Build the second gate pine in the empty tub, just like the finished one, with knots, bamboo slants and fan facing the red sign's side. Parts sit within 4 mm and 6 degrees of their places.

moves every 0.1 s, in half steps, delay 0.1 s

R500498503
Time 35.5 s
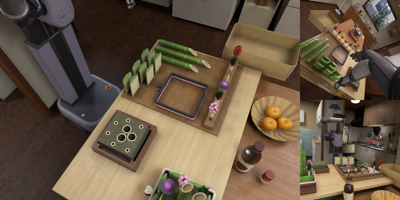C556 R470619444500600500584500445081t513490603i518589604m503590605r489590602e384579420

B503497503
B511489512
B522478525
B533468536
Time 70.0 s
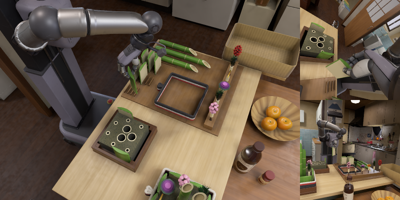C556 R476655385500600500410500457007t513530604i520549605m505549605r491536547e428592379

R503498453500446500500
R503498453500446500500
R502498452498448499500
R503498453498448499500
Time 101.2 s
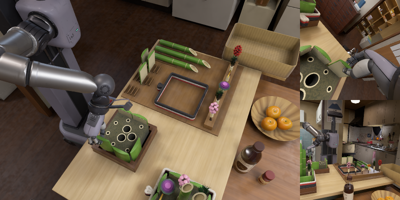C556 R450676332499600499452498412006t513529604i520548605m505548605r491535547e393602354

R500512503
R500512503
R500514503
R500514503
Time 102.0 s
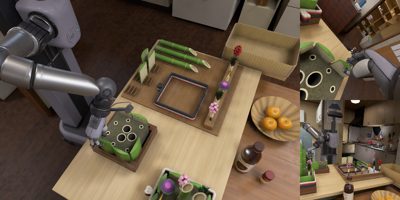C556 R450681332499600499452498412006t512529604i520548605m505548605r491536547e395603353

R500514503
R500514503
R500514503
R500512503
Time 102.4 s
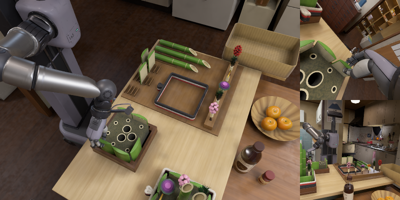C556 R450683332499600499452498412006t512529604i520548605m505548605r491536547e396604353

R499512502
R499512502
hold
hold
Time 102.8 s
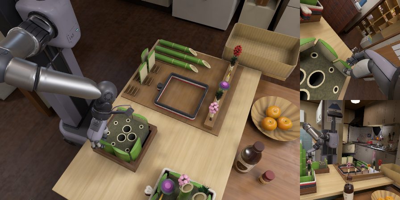C556 R450685332499600498452498412006t512529604i520548605m505548605r491536547e397604353

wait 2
Rt501509497i499496498m500496498
Rt500501500i500499500m500499500
Rt500499500i500501500m500501500
Rt500498500i500503500m500503500
Rt500497500i500504500m500504500
Rt500496500i500504500m500504500
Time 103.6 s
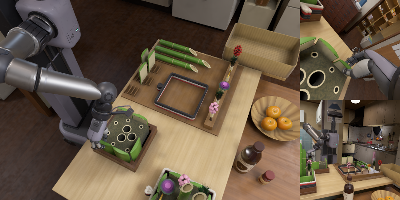C556 R450686332499600499452498412010t512527604i521549606m505550605r491536547e397604353

Rt500497500i500505500m500504500r500499502
Rr500499504
Rr500499504
Rr500499505
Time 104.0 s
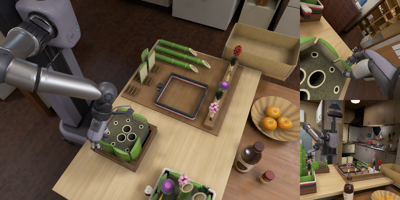C556 R450686332499600499452498412018t512524604i521555605m505554605r491535549e397605353

R502488504500504500500r500499504
R503460510500510500500i499500500r500499504
R510440524500522500500
R520442555500534500500
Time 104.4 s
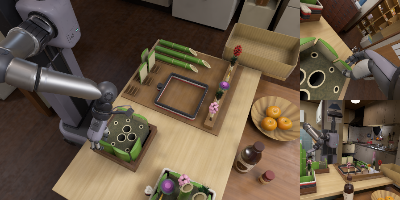C556 R450685332499600499451498413019t512524604i520556605m505555605r491534554e397604353

R529460584500544500500
R537480604502550501500
R540490614502552501500
R542496618502554501500
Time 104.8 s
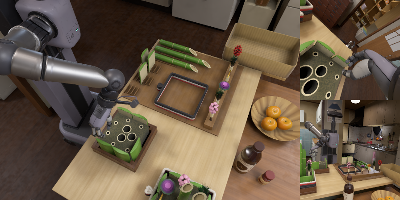C556 R454677342499600499434498425019t512524604i520556605m505555605r491534555e403600357

R542498618500554500500
R542498618500554500500
R542498618500554500500
R542498618501554498500
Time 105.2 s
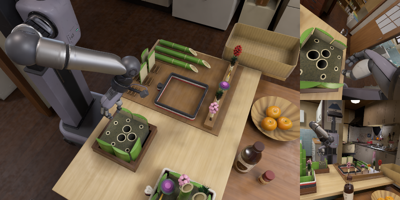C556 R461677360498600499416498446019t512524604i520556605m505555605r491534555e417599363

R542498618501554498500
R539498618501554498500
R539498618500554500500
R541498616500554500500
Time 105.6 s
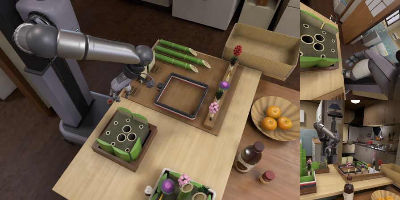C556 R467677377499600500404499472019t512524604i520556605m505555605r491534555e427600370

R542498618500554500500
R542498618501554498500
R541496616501554498500
R539498618501554498500e540522538
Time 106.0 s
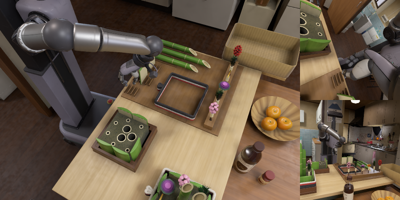C556 R474677395499600500400499501019t512524604i520556605m505555605r491534555e435602378

R541498616501554498500e537532528
R541504616500554500500e535546520
R537512604500550500500e532552513
R529528581500540500500e528556505
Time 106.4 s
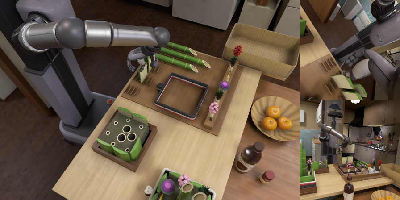C556 R480677412500600500404500529019t512524604i520556605m505555605r491534555e441606383

R518534554501528498500e522548501
R508528530e512534496
Re505518496
hold
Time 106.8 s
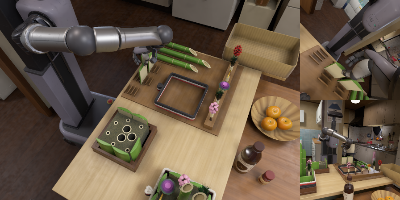C556 R484681423500600500411500546019t512524604i520556605m505555605r491534555e445614384

R499500502500500500500
R499500502
hold
hold
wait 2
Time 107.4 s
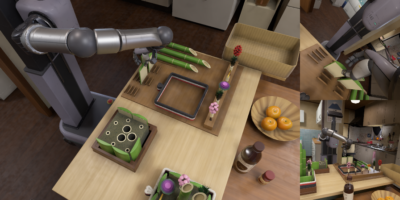C556 R484682423500600501411500546019t512524604i520556605m505555605r491534555e445615383

R496510502
R495520504e502518494
R495530504e504528491
R496532502e504530491
R497524500498500499500e503522492
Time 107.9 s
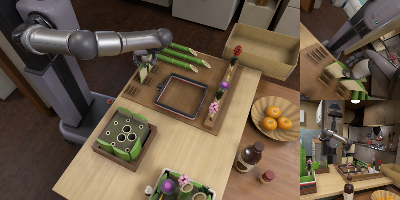C556 R484685423500600500411500546019t512524604i520556605m505555605r491534555e446617383

hold
hold
Rt501503500i500496500m500496500
R499500502t501504500i500495500m500495500
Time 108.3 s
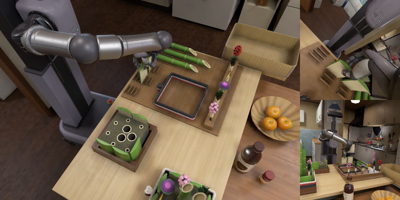C556 R484688423500600500411500546019t512524604i520555605m505555605r491534555e446619382

Ri500495500m500495500
Rt500504500i500495500m500496500
hold
Rt500501500i500499500
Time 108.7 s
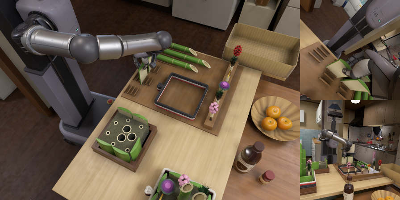C556 R484688423500600500411500546009t513528604i520550606m505549605r491534555e446619382

Rt501507498i500497498m500497498r500500499
Rt501513495i499494497m500495497r500500497
R499494502t501514495i499493497m500494497
R499464502t501514495i499492498m500493497
R499426502r500500498
R499388502r500500498
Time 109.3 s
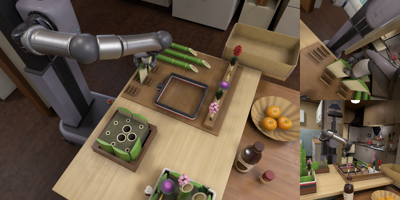C556 R484687423500600500411500546007t513529604i520549605m506549605r491534553e446619382

R499364502500498500500i498493497m499493497r500500498
R498368499500488500500
R499386494500476500500r500501498
R499414487500462500500
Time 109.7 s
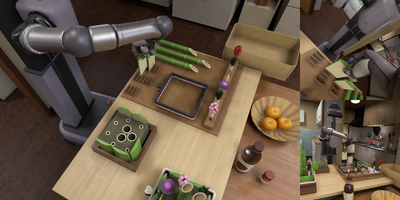C556 R484669423500600500411500545006t513529604i520548605m505548605r491534550e443611382

R501438481499454502500
R502456472499448502500t502514495r500501498
R502468465499446502500
R503478458500444500500
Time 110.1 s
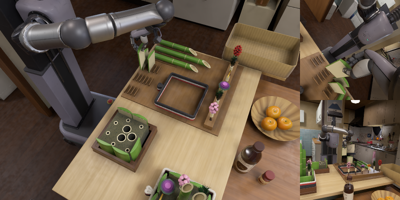C556 R484658420500600500403500525006t513529604i520548605m505548605r491535549e443607385

R502486452500444500500e497486508
R503492451500444500500e492476511
R503496451500444500500e488468514
R502496452500444500500e488468511
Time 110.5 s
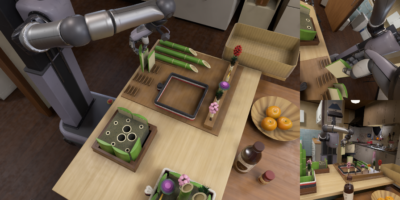C556 R485655413500600500400500496006t513529604i520548605m505548605r491536547e443605386

R503496451500444500500e484468509
R503496451500444500500e481464509
R503498451498444499500e479460512
R503498451498444499500e475456514
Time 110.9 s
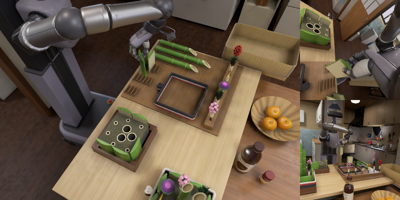C556 R485655406500600501406500467006t513529604i520548605m505548605r491536547e440600388

R503498451498444499500e474454516
R503498451499444502500e472456512
R501496450499444502500e471466499
R501498450500444500500e470474487
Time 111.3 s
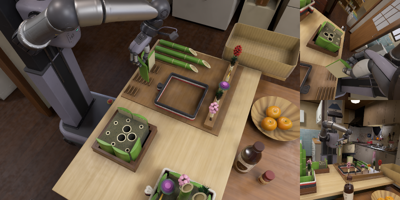C556 R486655398500600500420500441006t513529604i520548605m505548605r491536547e437593390

R501498450500444500500e470482474
R503496451500444500500
R503496451500444500500
R503496451498444499500
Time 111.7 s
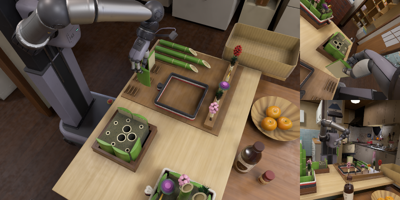C556 R486655390500600500441500420006t513529604i520548605m505548605r491536547e432590387

R503498451498444499500
R503498451498444499500
R503498451500444500500
R503498451500446500500
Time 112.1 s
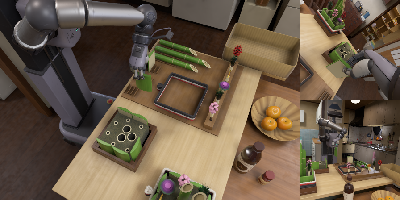C556 R487655382500600500467500406006t513529604i520548605m505548605r491536547e426588381

R504496452500446500500
R504498452500446500500
R504498452500444500500
R503498451498444499500
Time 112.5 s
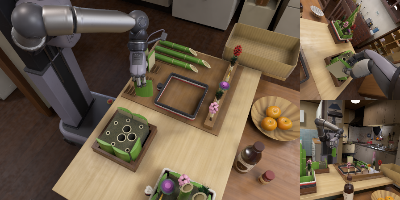C556 R488654374500600500495500400006t513529604i520548605m505548605r491536547e420589374

R502498452498444499500
R502496452498444499500
R503496451500444500500
R503498451500444500500
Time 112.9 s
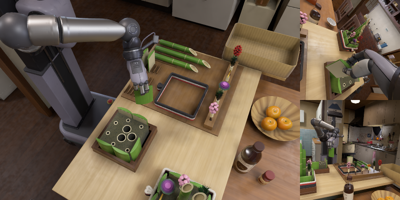C556 R488654366500600500525500403006t513529604i520548605m505548605r491536547e412590367

R503498451500444500500
R503498451500444500500
R504498452498446499500
R504500452498446499500
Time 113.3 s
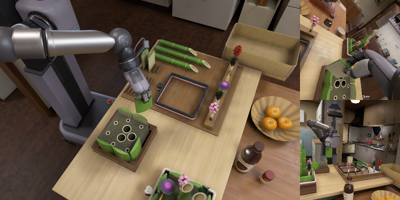C556 R489654358500600500552501415006t513529604i520548605m505548605r491536547e404595360

R504504452498444499500
R503510453500444500500
R504520456500446500500
R502542462500454500500
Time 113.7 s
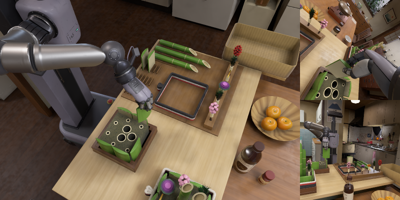C556 R489655351500600500575500434006t513529604i520548605m505548605r491536547e397601355

R502562470498462499500
R501574481
R500572490
R500552497
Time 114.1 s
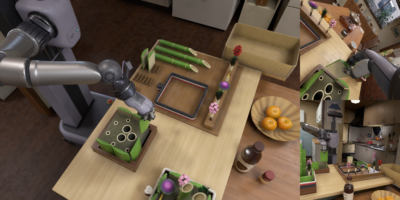C556 R490663345500600500587500452006t513529604i520548605m505548605r491536547e395607351

R499530502500498500500
hold
hold
hold
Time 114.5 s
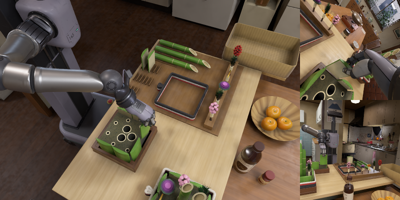C556 R490670344500600500588500453006t513529604i520548605m505548605r491536547e395609350

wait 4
R499500502
R497504500498500496500
R494508501496500495500
R494510501495500494500
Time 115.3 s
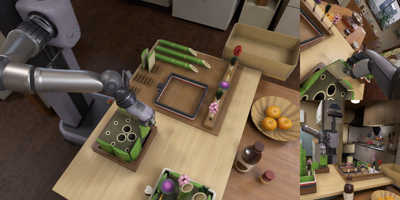C556 R490670344501600500588499453006t513529604i520548605m505548605r491536547e395609350

R493510500493500493500
R494510501493500493500
R494510501
R496512499
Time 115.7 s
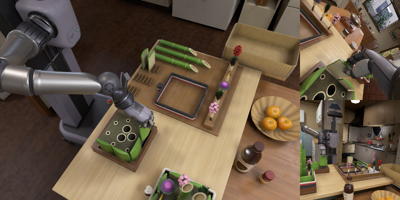C556 R489672344504600496588494454006t513529604i520548605m505548605r491536547e393611350

R497512500
R497512500
R496512502
R496512502
